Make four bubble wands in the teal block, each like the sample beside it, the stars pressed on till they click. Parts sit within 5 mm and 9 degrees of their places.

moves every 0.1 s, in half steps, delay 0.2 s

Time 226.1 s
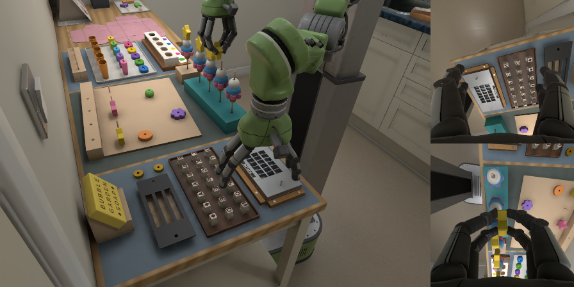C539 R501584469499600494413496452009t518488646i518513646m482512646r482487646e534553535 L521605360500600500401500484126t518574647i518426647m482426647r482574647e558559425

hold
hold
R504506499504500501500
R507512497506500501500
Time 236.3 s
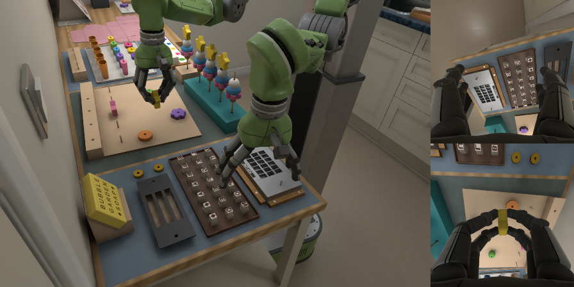C539 R461604434495600495412493452009t518488645i518513646m482513646r482488646e506561496 L521605360500600500401500484126t518574647i518426647m482426647r482574647e558559425

R595450539503500496500e546476543
R597450539
R598452537
R600458537503498496500
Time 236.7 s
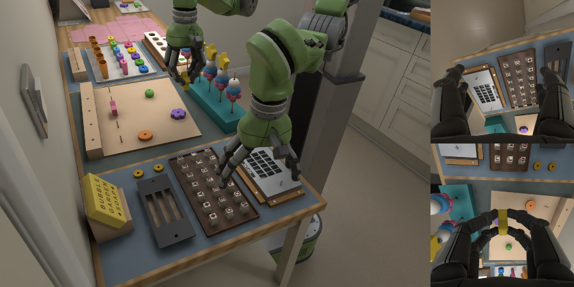C539 R480593441496600495412494452009t518488645i518513646m482513646r482488646e517559506 L521605360500600501401500484126t518574647i518426647m482426647r482574647e558559425

R599466539
R593480538
R584492533
R561500523
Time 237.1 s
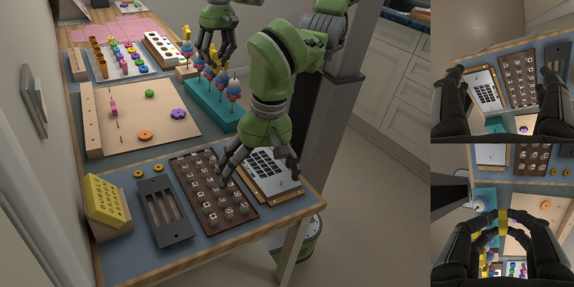C539 R501585449497600495413495451009t518488645i518513646m482513646r482488646e526554517 L521605360500600500401500484126t518574647i518426647m482426647r482574647e558559425

R538502516
R517502509
R505502505502500498500
hold
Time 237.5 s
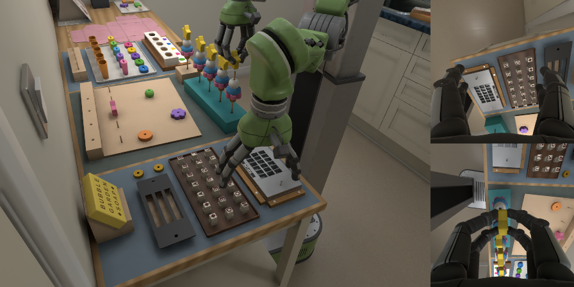C539 R512584453497600496413496451009t518488645i518513646m482513646r482488646e530553524 L521605360500600500401500484126t518574647i518426647m482426647r482574647e558559425

hold
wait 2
R502500500
hold
hold
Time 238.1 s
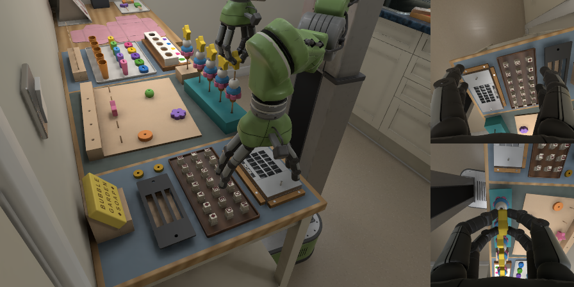C539 R513585453498600497413497451009t518488645i518513646m482513646r482488646e530553524 L521605360500600500401500484126t518574647i518426647m482426647r482574647e558559425

hold
R504504501
R506510499502498500500
R506512499
R504512499
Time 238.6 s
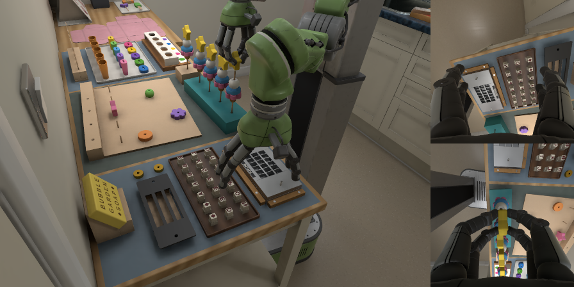C539 R513585453498600497413497451009t518488645i518513646m482513646r482488646e530553524 L521605360500600500401500484126t518574647i518426647m482426647r482574647e558559425

R502510498
R502508500
R501510504
R501510504
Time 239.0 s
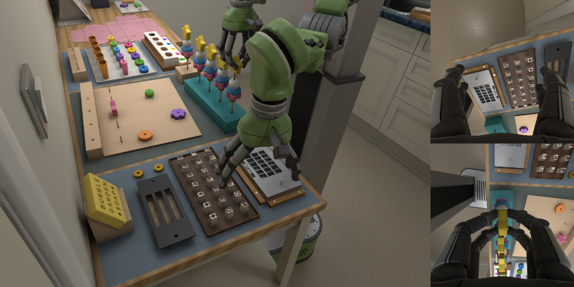C539 R514588452498600498413497451009t518488645i518513646m482513646r482488646e529555523 L521605360500600500401500484126t518574647i518426647m482426647r482574647e558559425

R502510502
R502510502500500502500
R505514507499500504500
R506518511497500506500
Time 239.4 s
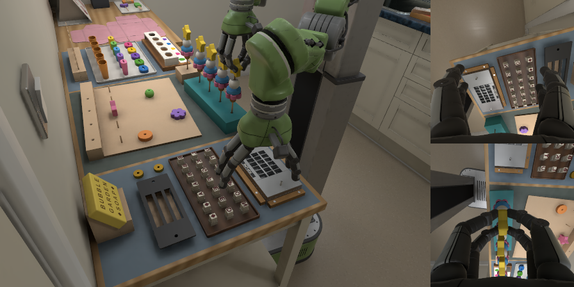C539 R514590452498600498413497451009t518488645i518513646m482513646r482488646e530557523 L521605360500600500401500484126t518574647i518426647m482426647r482574647e558559425

R506520511497500506500
R505518509
R503518507
hold
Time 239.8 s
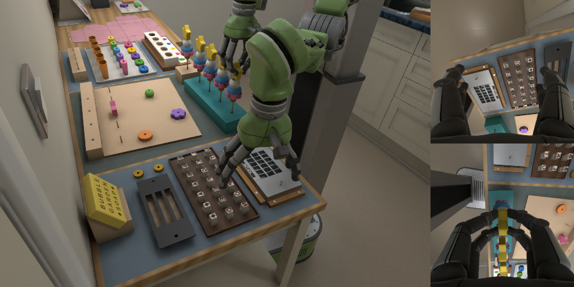C539 R514593453494600496413493451009t519489645i518514646m482513646r482488646e530561526 L521605360500600500401500484126t518574647i518426647m482426647r482574647e558559425

hold
hold
R503516507
R505516509
R505516509
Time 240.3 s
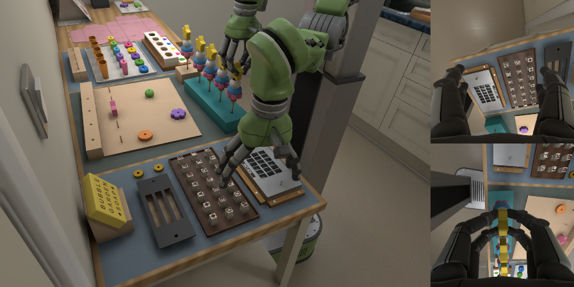C539 R515593453494600495413492451009t519489645i518513646m482513646r482488646e530561526 L521605360500600500401500484126t518574647i518426647m482426647r482574647e558559425

hold
hold
R501508504t500522488i500466481m500466480r500534480
R500502502t500508497i500487495m500487495r500513495
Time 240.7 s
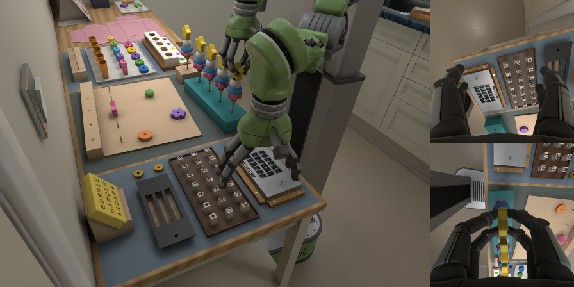C539 R515593454494600495413492451009t519489645i518514646m482513646r482488646e530561526 L521605360500600500401500484126t518574647i518426647m482426647r482574647e558559425

R500500500t500499500i500500501m500500501r500500501
R500504502i500501500m500501500r500499500
R500514502502500498500t500499499i500501499m500501499r500499499
R500524502503500496500t500499499i500501499m500501499r500499499
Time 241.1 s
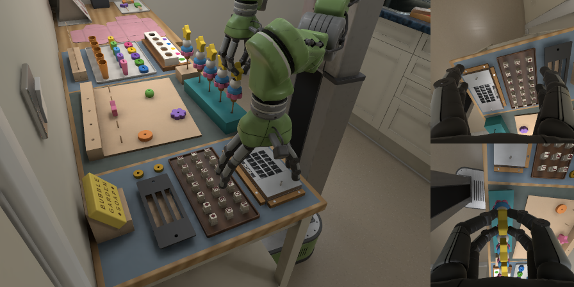C539 R515593453494600496413493451012t519486646i518515647m482515647r482486647e530561526 L521605360500600500401500484126t518574647i518426647m482426647r482574647e558559425

R500534502503500494500t500494500i500505500m500505500r500493500
R500540502503500492500t500487501i500512500m500513500r500486500e500516498
R502536502503500494500t500483501i500516500m500516500r500483500e500512500
R502526502503500496500t500485501i500514500m500515500r500485500
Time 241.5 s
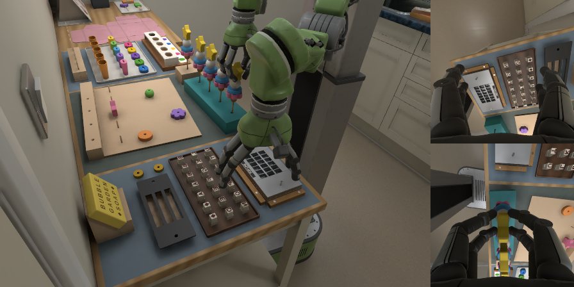C539 R515599453497600498413497451021t519482645i518519646m482519646r482482646e530563525 L521605360500600500401500484126t518574647i518426647m482426647r482574647e558559425

R500512502m500509500
R502504502
R502500502
hold
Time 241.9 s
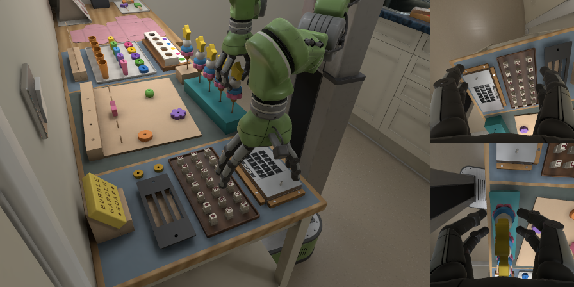C539 R515603453500600500413500451053t519465646i518534646m482535646r482466646e530565525 L521605360500600500401500484126t518574647i518426647m482426647r482574647e558559425

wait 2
R483500493
R468500485
R470498483
R479498489
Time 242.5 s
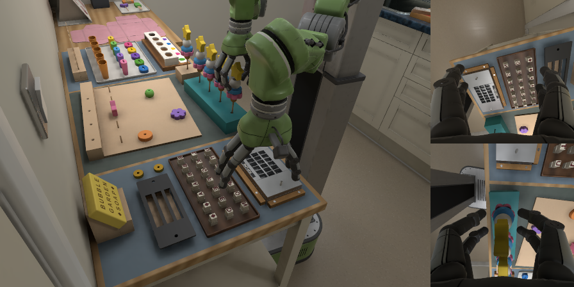C539 R513603453500600500413500451054t519465646i518535646m482535646r482465646e530565524 L521605360500600500401500484126t518574647i518426647m482426647r482574647e558559425

R489500494
R494500499
hold
R503498505
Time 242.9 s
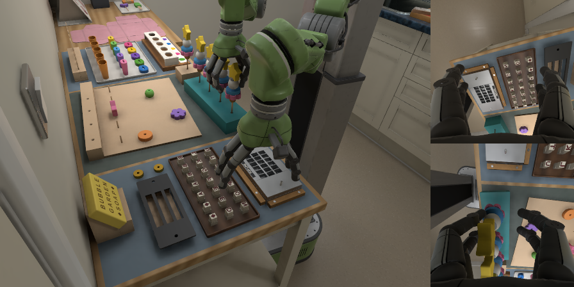C539 R508603450500600500413500450054t519465646i518535646m482535646r482465646e528565520 L521605360500600500401500484126t518574647i518426647m482426647r482574647e558559425

R517500511
R523500520500500498500
R511500536
R493498549
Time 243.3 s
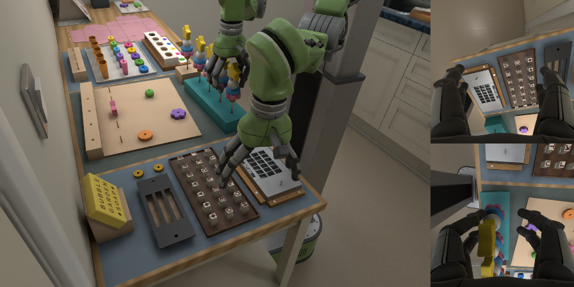C539 R509603450500600500413500450054t519465646i518535646m482535646r482465646e529565521 L521605360500600500401500484126t518574647i518426647m482426647r482574647e558559425

R480498566
R475500575
R476500563
R484500542
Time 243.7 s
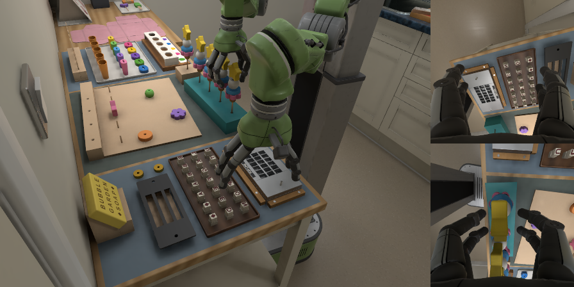C539 R509603460501600500413501451054t519465646i518535646m482535646r482465646e531565529 L521605360500600500401500484126t518574647i518426647m482426647r482574647e558559425

R491500519
R497500506
hold
R502500502500498502500
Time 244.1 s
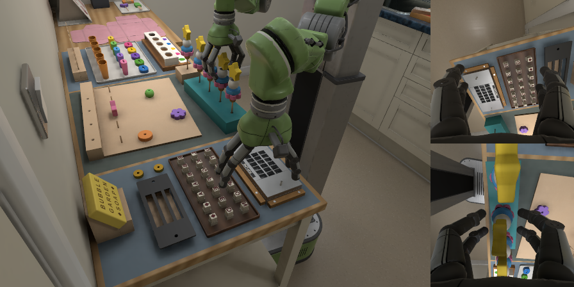C539 R505603469501600500413501451054t519465646i518535646m482535646r482465646e534564536 L521605360500600500401500484126t518574647i518426647m482426647r482574647e558559425

R502500502
R502500502500500500500
hold
hold
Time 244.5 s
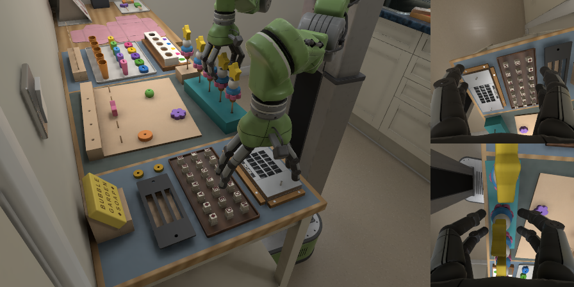C539 R505603469500600500414500450054t519465646i518535646m482535646r482465646e534565536 L521605360500600500401500484126t518574647i518426647m482426647r482574647e558559425

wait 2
R487500494
R473500488
R472500488
R479500491
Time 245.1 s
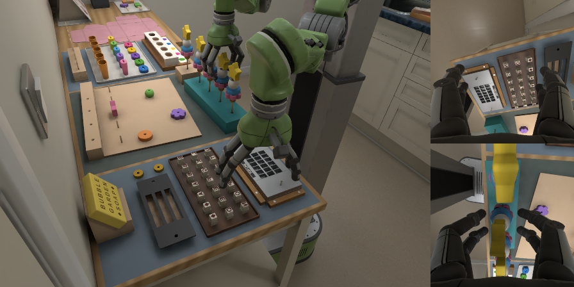C539 R504603469500600500413500450054t519465646i518535646m482535646r482465646e534565535 L521605360500600500401500484126t518574647i518426647m482426647r482574647e558559425

R489498494
R496500497
hold
R504498503e501492504
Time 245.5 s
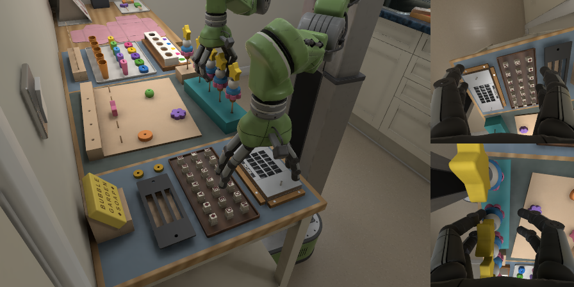C539 R499603466501600500413501450054t519465646i518535646m482535646r482465646e532564531 L521605360500600500401500484126t518574647i518426647m482426647r482574647e558559425

R515498510
R523498520
R513500534
R493500549
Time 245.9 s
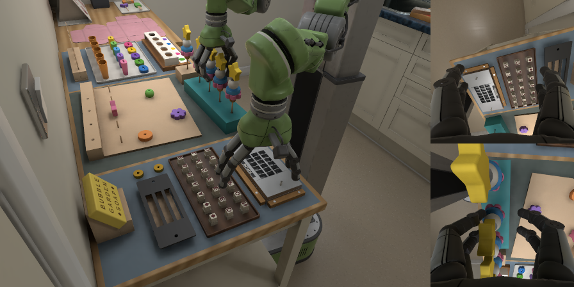C539 R500603467500600500413500450054t519465646i518535646m482535646r482465646e532563532 L521605360500600500401500484126t518574647i518426647m482426647r482574647e558559425

R478500567
R473500575
R477500561502498502500
R484500540502496502500
